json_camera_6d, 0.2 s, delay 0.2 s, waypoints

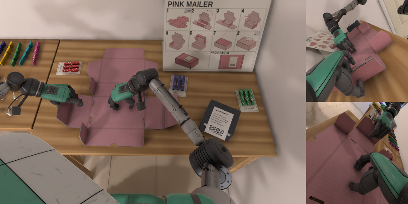R -124 19 866, 0 48 88, -100 -1 0, 41, tips 16 17 124, 24 74 125, 7 73 125, -10 40 66, -21 39 59. L -321 22 844, 28 47 84, -96 12 25, 31, tips 16 -15 107, 16 -78 108, 6 -43 75, -10 -41 66, -21 -39 60. Base. Camera 781, 0 -49 -87
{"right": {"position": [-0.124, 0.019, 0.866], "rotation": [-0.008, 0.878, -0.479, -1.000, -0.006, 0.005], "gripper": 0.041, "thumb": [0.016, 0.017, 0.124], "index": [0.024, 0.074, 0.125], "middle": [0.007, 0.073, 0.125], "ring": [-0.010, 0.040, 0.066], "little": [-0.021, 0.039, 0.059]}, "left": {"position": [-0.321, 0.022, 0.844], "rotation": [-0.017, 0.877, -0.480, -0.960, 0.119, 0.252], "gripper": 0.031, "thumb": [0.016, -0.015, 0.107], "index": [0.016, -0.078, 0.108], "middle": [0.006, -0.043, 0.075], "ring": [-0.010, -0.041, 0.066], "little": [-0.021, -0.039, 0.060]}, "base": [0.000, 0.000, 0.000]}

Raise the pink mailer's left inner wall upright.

{"right": {"position": [-0.123, 0.027, 0.877], "rotation": [-0.006, 0.875, -0.484, -1.000, -0.009, -0.003], "gripper": 0.025, "thumb": [0.016, 0.025, 0.124], "index": [0.023, 0.071, 0.125], "middle": [0.006, 0.071, 0.124], "ring": [-0.010, 0.040, 0.061], "little": [-0.021, 0.039, 0.054]}, "left": {"position": [-0.288, 0.002, 0.809], "rotation": [-0.008, 0.876, -0.483, -0.973, 0.104, 0.205], "gripper": 0.030, "thumb": [0.016, -0.016, 0.107], "index": [0.016, -0.078, 0.108], "middle": [0.006, -0.044, 0.075], "ring": [-0.010, -0.040, 0.066], "little": [-0.022, -0.039, 0.060]}, "base": [0.000, 0.000, 0.000]}
